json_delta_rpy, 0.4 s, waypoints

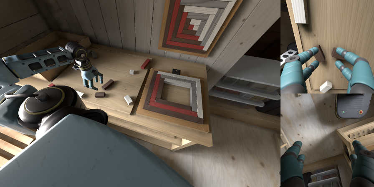R 309 -350 210, 0 0 -100, 0 100 0, 112, tips 19 -66 131, 19 66 131, -19 66 131, -19 -66 131. L 252 499 85, 1 -1 -100, 94 33 1, 39, tips 18 28 131, 19 -28 131, -19 -28 131, -19 28 131. Base. Head 38 55. Camera 108 45 552, 45 35 -82, 61 -79 0

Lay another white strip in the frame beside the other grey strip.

{"right": {"position": {"x": -0.2, "y": 0.0, "z": 0.2}, "thumb": {"thumb_x": 0.0, "thumb_y": 0.1, "thumb_z": 0.0}, "index": {"index_x": 0.0, "index_y": -0.1, "index_z": 0.0}, "middle": {"middle_x": 0.0, "middle_y": -0.1, "middle_z": 0.0}, "ring": {"ring_x": 0.0, "ring_y": 0.1, "ring_z": 0.0}}, "left": {"position": {"x": -116.2, "y": 119.6, "z": -5.3}, "rotation": {"roll": 0.3, "pitch": 0.4, "yaw": -1.0}, "index": {"index_x": 0.0, "index_y": -0.2, "index_z": 0.0}, "middle": {"middle_x": 0.0, "middle_y": -0.4, "middle_z": 0.0}, "ring": {"ring_x": 0.0, "ring_y": 0.1, "ring_z": 0.0}}, "base": {"forward": 0.1, "left": 0.0, "turn_left": 0.0}, "head": {"pan": -0.1, "tilt": 0.0}}
